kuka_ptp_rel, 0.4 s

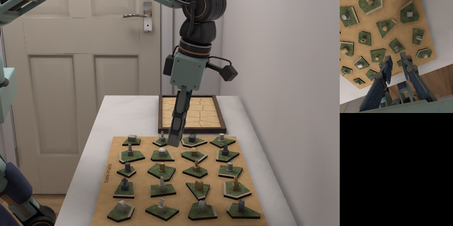R joints 31 55 -16 52 10 84 -22, 502 -380 158, -17 8 -98, -37 -93 -1, 23. Torso joints 366. Base. Camera 331 -1270 553, 16 92 -36, 99 -17 1

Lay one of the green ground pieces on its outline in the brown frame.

PTP_REL {A1 7.55, A2 -3.03, A3 7.90, A4 12.98, A5 -5.84, A6 -18.86, A7 -39.18}
